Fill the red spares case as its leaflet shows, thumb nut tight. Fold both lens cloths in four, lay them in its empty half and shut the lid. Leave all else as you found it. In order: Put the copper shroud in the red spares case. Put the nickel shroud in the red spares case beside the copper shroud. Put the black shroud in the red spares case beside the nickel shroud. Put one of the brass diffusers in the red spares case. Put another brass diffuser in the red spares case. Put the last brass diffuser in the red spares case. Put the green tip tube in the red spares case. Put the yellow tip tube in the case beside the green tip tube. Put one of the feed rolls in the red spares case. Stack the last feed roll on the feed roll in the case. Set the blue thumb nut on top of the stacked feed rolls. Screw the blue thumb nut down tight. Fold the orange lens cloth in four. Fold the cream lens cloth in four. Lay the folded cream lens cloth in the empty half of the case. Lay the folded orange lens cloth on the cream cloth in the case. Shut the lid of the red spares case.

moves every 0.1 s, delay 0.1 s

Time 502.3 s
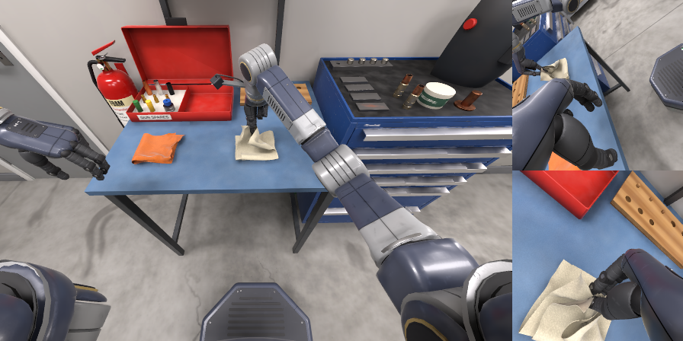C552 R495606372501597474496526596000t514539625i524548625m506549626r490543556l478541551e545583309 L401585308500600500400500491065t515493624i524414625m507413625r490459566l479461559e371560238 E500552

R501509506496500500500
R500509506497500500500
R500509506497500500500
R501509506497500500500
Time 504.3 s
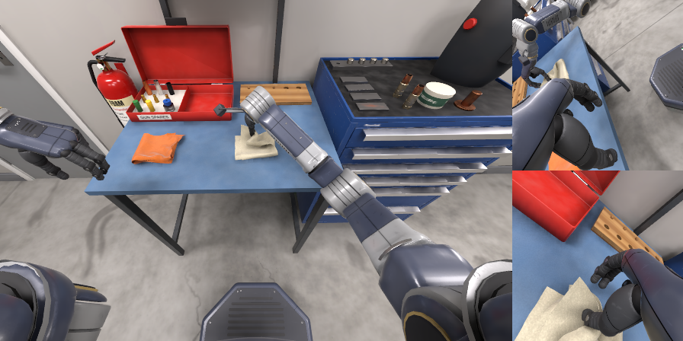C552 R494614384500599516495484599039t515520624i524574625m506574625r490540566l479539559e552597303 L401585308500600500400500491065t515493624i524414625m507413625r490459566l479461559e371560238 E500552

hold
R500494498t500496500i500503500m500503500
R498490497
R497488497t500497500
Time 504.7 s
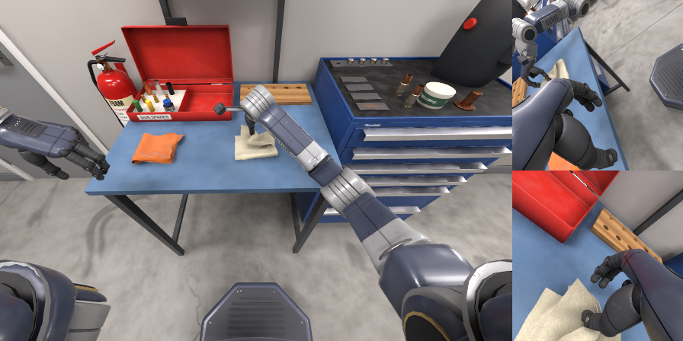C552 R494613384500599516495484599043t515518624i524576625m507576625r490540566l479539559e552597303 L401585308500600500400500491065t515493624i524414625m507413625r490459566l479461559e371560238 E500552

R498489496
R499492491497499500500
R500497484495499500500
R500499481494498500500
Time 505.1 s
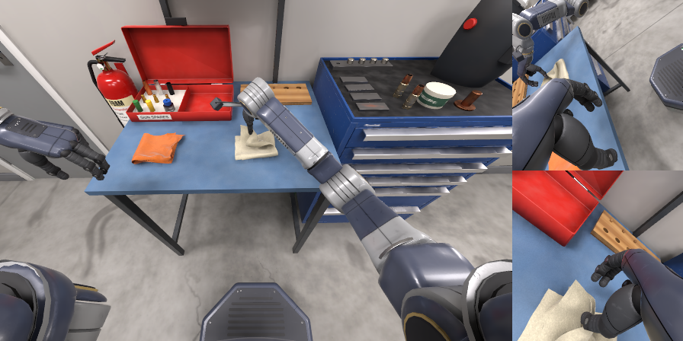C552 R493609380499599512494488599046t515516624i524577625m507577625r490540566l479539559e551595304 L401585308500600500400500491065t515493624i524414625m507413625r490459566l479461559e371560238 E500552

R500500480493498500500e502498501
R501499480493499500500
R501500482493499499500
R501504488
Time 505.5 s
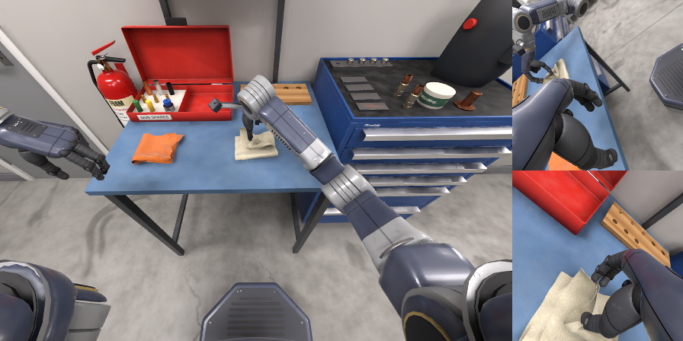C552 R492610372499600503493497600046t515516624i524577625m507577625r490540566l479539559e552595304 L401585308500600500400500491065t515493624i524414625m507413625r490459566l479461559e371560238 E500552

R501506494
R502508497
R503509498
R503509498
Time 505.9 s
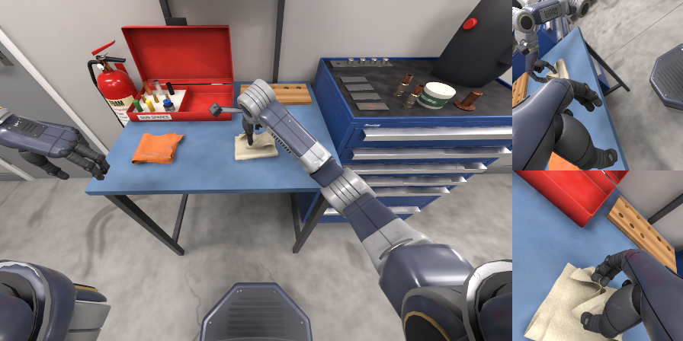C552 R493613370500600500492500600046t515516624i524577625m507577625r490540566l479539559e552597303 L401585308500600500400500491065t515493624i524414625m507413625r490459566l479461559e371560238 E500552

R502508497
R501508497
R501508498
R502505498
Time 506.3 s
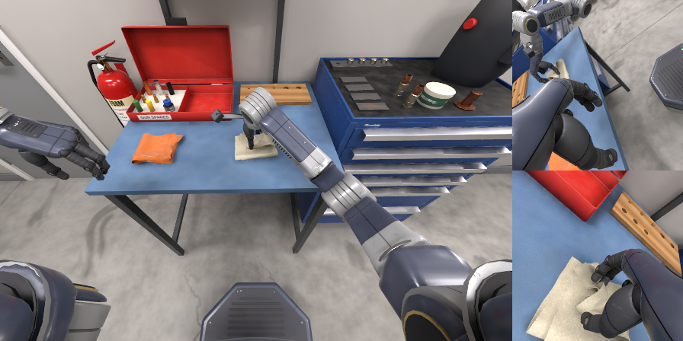C552 R493617369500600501492499600046t515516624i524577625m507577625r490540566l479539559e553600301 L401585308500600500400500491065t515493624i524414625m507413625r490459566l479461559e371560238 E500552

hold
hold
hold
R501499502
R502499504
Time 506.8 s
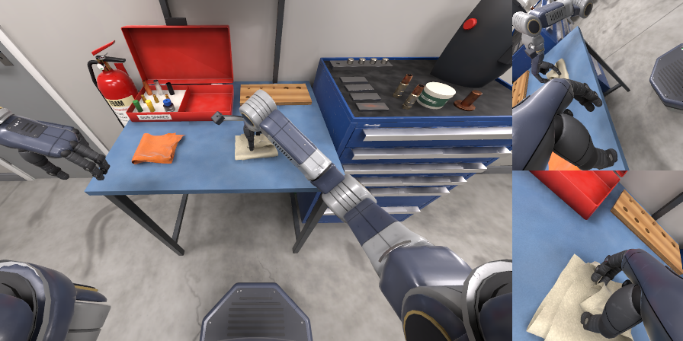C552 R493618369500600501492500600046t515516624i524577625m507577625r490540566l479539559e554600301 L401585308500600500400500491065t515493624i524414625m507413625r490459566l479461559e371560238 E500552

R502499504
R502499504
R502499505
R502499505
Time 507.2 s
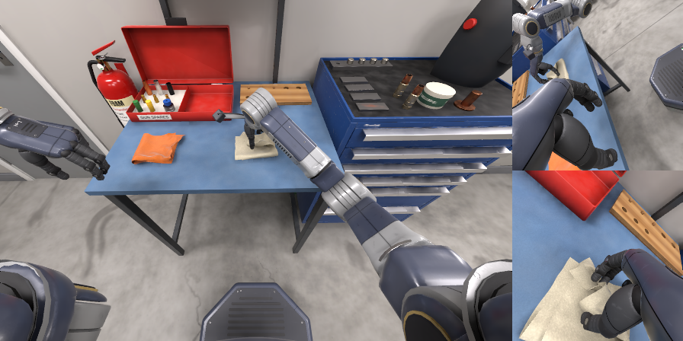C552 R494618372500600500492500600046t515516624i524577625m507577625r490540566l479539559e553599302 L401585308500600500400500491065t515493624i524414625m507413625r490459566l479461559e371560238 E500552

R502499504
R502500504
R503500504
R504499504
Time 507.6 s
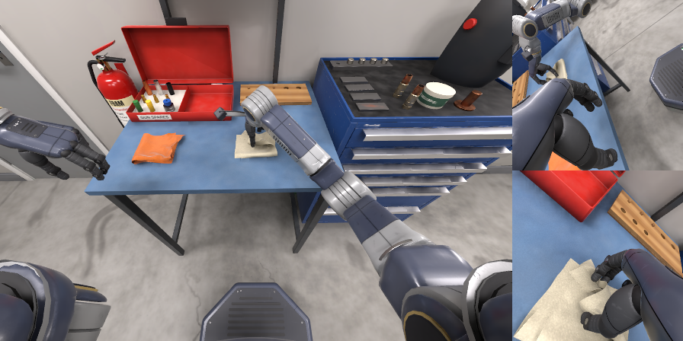C552 R495618374500600500492500600046t515516624i524577625m507577625r490540566l479539559e553598302 L401585308500600500400500491065t515493624i524414625m507413625r490459566l479461559e371560238 E500552

R505499504
R505499504
R505499503
R505499503
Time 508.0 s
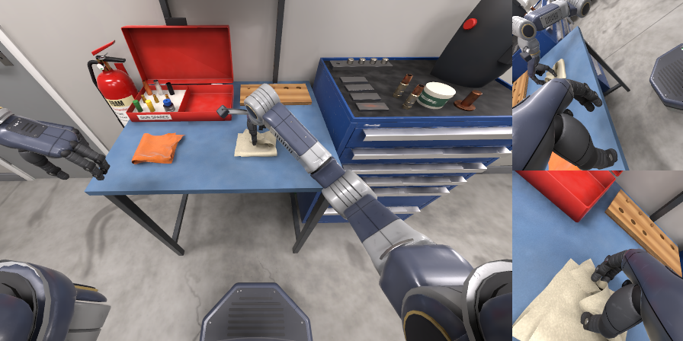C552 R496618376500600500492500600046t515516624i524577625m507577625r490540566l479539559e554598303 L401585308500600500400500491065t515493624i524414625m507413625r490459566l479461559e371560238 E500552

R505499504
R505499504
R505499504
R505499504
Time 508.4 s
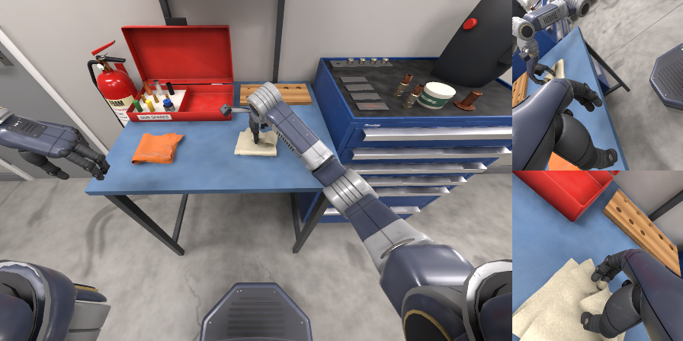C552 R498618378500600500492500600046t515516624i524577625m507577625r490540566l479539559e554597303 L401585308500600500400500491065t515493624i524414625m507413625r490459566l479461559e371560238 E500552

R505499504
R504499504
R504499504
R504500503
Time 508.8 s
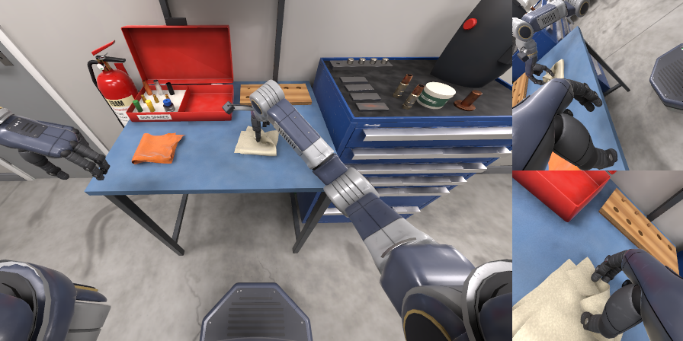C552 R499617380500600500492500600046t515516624i524577625m507577625r490540566l479539559e554597303 L401585308500600500400500491065t515493624i524414625m507413625r490459566l479461559e371560238 E500552

R505500503
R505499503
R503499502
hold
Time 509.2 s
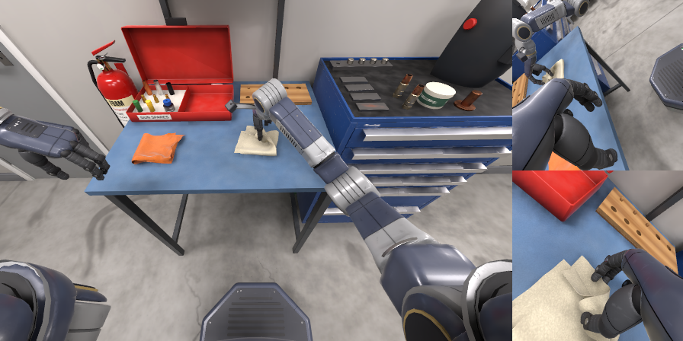C552 R501617382500600500492500600046t515516624i524577625m507577625r490540566l479539559e555596303 L401585308500600500400500491065t515493624i524414625m507413625r490459566l479461559e371560238 E500552

hold
R501499499
R501498499
R501496499
R501493499
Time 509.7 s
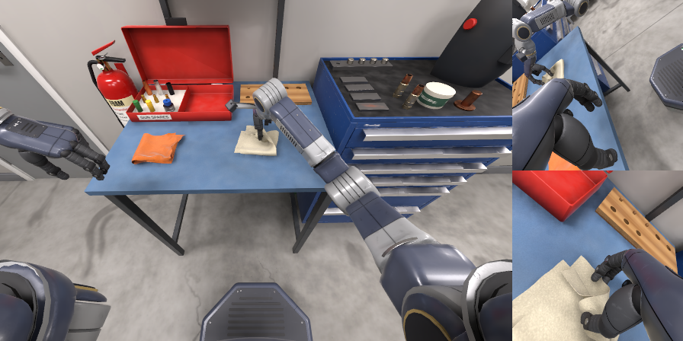C552 R501617382500600500492500600046t515516624i524577625m507577625r490540566l479539559e555596304 L401585308500600500400500491065t515493624i524414625m507413625r490459566l479461559e371560238 E500552

R501491499
R501490499
R501490499
R501490498
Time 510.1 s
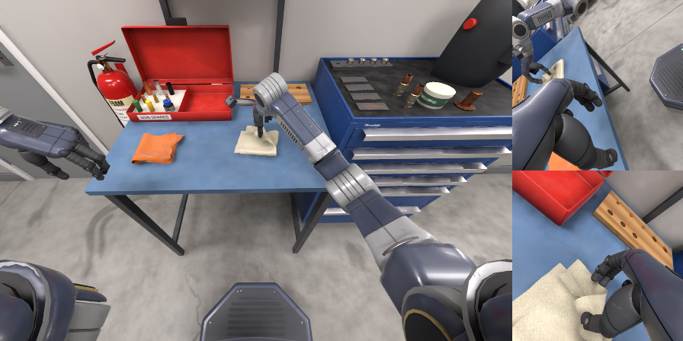C552 R501613382500600501492499600046t515516624i524577625m507577625r490540566l479539559e554594304 L401585308500600500400500491065t515493624i524414625m507413625r490459566l479461559e371560238 E500552

R501488497e502492504
R501485496
R502484495
R501484493t500496500i500504500m500504500
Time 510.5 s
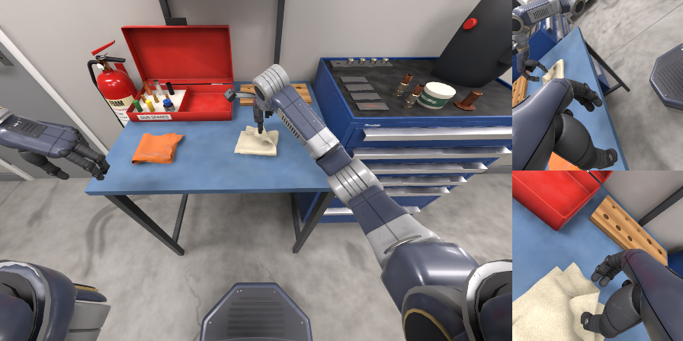C552 R501608381500600501492500600046t515516624i524577625m507577625r490540566l479539559e555592306 L401585308500600500400500491065t515493624i524414625m507413625r490459566l479461559e371560238 E500552

R501487486500502500500i500505500
R500492479499505500500t500496500i500504500m500504500
R499494476499506500500
R499494475500506500500
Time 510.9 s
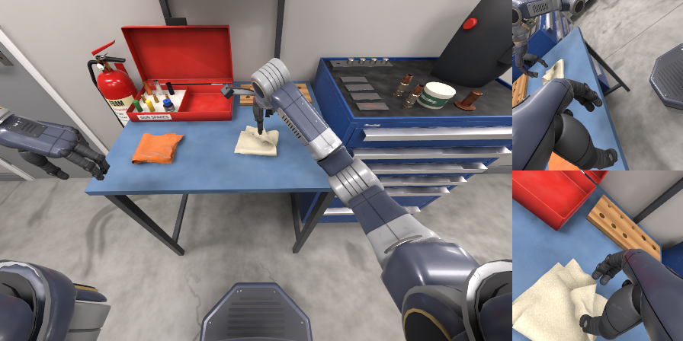C552 R501603375500600500497500600054t515512624i524582625m507582625r490540566l479539559e555592306 L401585308500600500400500491065t515493624i524414625m507413625r490459566l479461559e371560238 E500552

R499494475500506500500
R499495477500506500500
R500496486
R501498495499501500500
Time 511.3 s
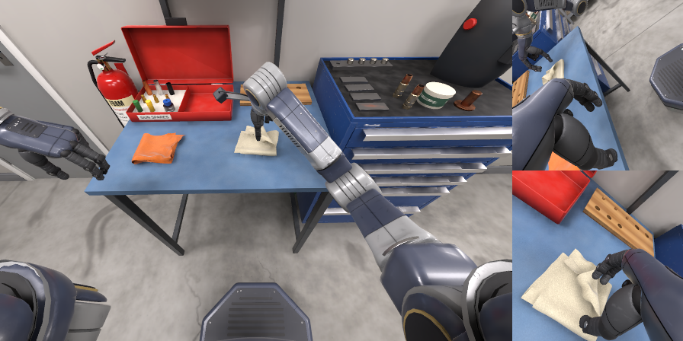C552 R500601365500600501505499600055t515512624i524582625m507582625r490540566l479539559e555594305 L401585308500600500400500491065t515493624i524414625m507413625r490459566l479461559e371560238 E500552

R501499499
hold
R501500500500499500500t500506500i500496500m500496500
R502501502500493500500i500495500m500495500
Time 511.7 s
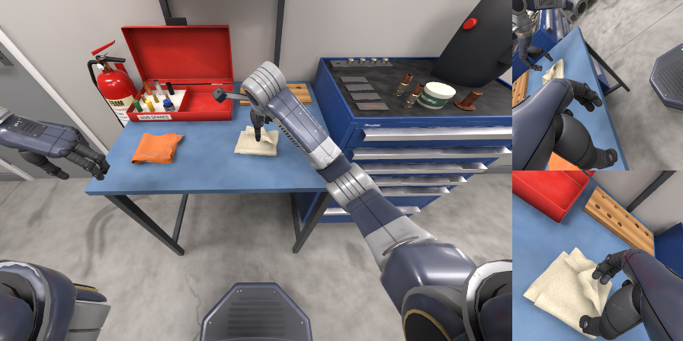C552 R500601365500600500506500600055t515512624i524582625m507582625r490540566l479539559e554594305 L401585308500600500400500491065t515493624i524414625m507413625r490459566l479461559e371560238 E500552

R504502505500487500500i500495500m500495500
R504502507500484500500t500503500i500499500m500499500
R504502508500484501500t501511499i500495500m500495499r500500498l500500499
R504503507501484501500t500502500i500498500m500498500r499500500l501500500e512500499
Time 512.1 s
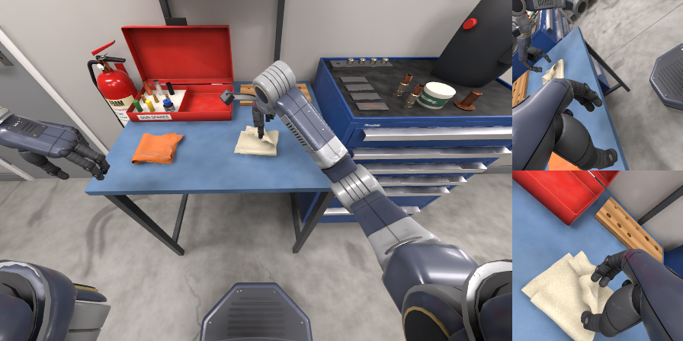C552 R501602368500600500486500599044t515518624i524577625m507577625r490540566l479539559e557595304 L401585308500600500400500491065t515493624i524414625m507413625r490459566l479461559e371560238 E500552

R504503507501484500500t501508499i499494499m500494499r500500498l500500499
R504502507500484500500t500495500i500501500m500501500r500500501l500500501
R504502507500484501500
R504502507500484501500t499494501m500503501
